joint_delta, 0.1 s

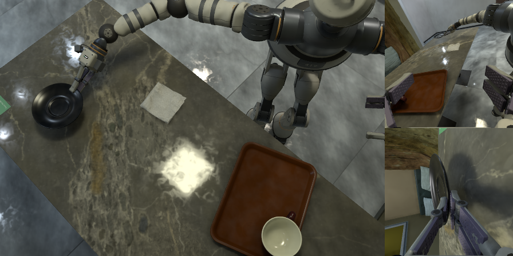R joints 137 112 67 56 137 30 30, 300 -829 74, 82 -42 -39, -35 18 -92, 4. L joints 153 71 63 115 -11 -56 91, 352 113 254, -6 -95 -32, -95 16 -28, 120. Torso joints 363. Camera 822 -313 1136, -38 -6 -92, -16 99 0

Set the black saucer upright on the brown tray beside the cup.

R485522518550489491507496 L500501500500500499500500
